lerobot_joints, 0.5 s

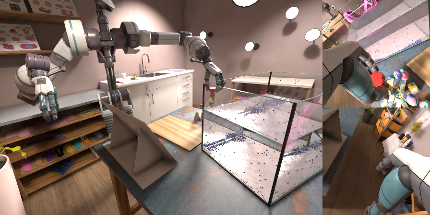R joints -3 44 13 140 38 -87 25, 447 -362 251, 0 0 -100, 100 0 0, 119, tips 21 -14 152, 30 130 154, 6 130 155. L joints 79 88 -88 112 56 -43 44, 578 530 236, 0 0 -100, -100 -8 0, 46, tips 30 -25 153, 28 -94 155, 4 -90 154. Torso joints 555. Camera 1262 -199 470, -84 42 -34, 47 88 -7
{"right_j1.pos": -2.7, "right_j2.pos": 43.9, "right_j3.pos": 13.5, "right_j4.pos": 139.9, "right_j5.pos": 37.9, "right_j6.pos": -87.0, "right_j7.pos": 25.1, "right_grip.pos": 100, "right_thumb_x.pos": 21.3, "right_thumb_y.pos": -13.6, "right_thumb_z.pos": 151.9, "right_index_x.pos": 29.9, "right_index_y.pos": 129.6, "right_index_z.pos": 153.6, "right_middle_x.pos": 5.7, "right_middle_y.pos": 130.3, "right_middle_z.pos": 154.5, "left_j1.pos": 79.2, "left_j2.pos": 88.2, "left_j3.pos": -87.8, "left_j4.pos": 112.0, "left_j5.pos": 56.5, "left_j6.pos": -42.6, "left_j7.pos": 43.7, "left_grip.pos": 39, "left_thumb_x.pos": 30.2, "left_thumb_y.pos": -25.1, "left_thumb_z.pos": 153.3, "left_index_x.pos": 27.7, "left_index_y.pos": -93.8, "left_index_z.pos": 155.1, "left_middle_x.pos": 4.3, "left_middle_y.pos": -89.7, "left_middle_z.pos": 154.2, "t1.pos": 555.0}

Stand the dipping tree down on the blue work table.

{"right_j1.pos": -2.8, "right_j2.pos": 43.9, "right_j3.pos": 13.6, "right_j4.pos": 140.0, "right_j5.pos": 38.0, "right_j6.pos": -87.0, "right_j7.pos": 25.1, "right_grip.pos": 100, "right_thumb_x.pos": 21.2, "right_thumb_y.pos": -13.5, "right_thumb_z.pos": 151.9, "right_index_x.pos": 30.0, "right_index_y.pos": 129.5, "right_index_z.pos": 153.6, "right_middle_x.pos": 5.7, "right_middle_y.pos": 130.2, "right_middle_z.pos": 154.5, "left_j1.pos": 80.4, "left_j2.pos": 89.1, "left_j3.pos": -85.8, "left_j4.pos": 113.2, "left_j5.pos": 59.1, "left_j6.pos": -45.2, "left_j7.pos": 41.9, "left_grip.pos": 55, "left_thumb_x.pos": 21.5, "left_thumb_y.pos": -16.1, "left_thumb_z.pos": 153.4, "left_index_x.pos": 29.6, "left_index_y.pos": -101.1, "left_index_z.pos": 154.4, "left_middle_x.pos": 6.2, "left_middle_y.pos": -100.1, "left_middle_z.pos": 154.2, "t1.pos": 555.1}
